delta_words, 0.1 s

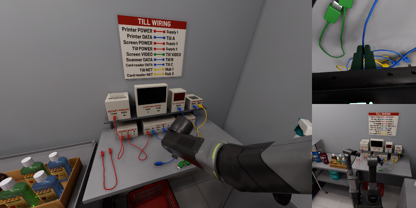R 141 446 437, 19 87 46, -93 0 37, 3. Base. Head 60 24. Camera 1426, 0 41 91, 100 0 0

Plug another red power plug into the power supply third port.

R right 16 down 26 near 1 cw 4 open 3 B500500500 E499500
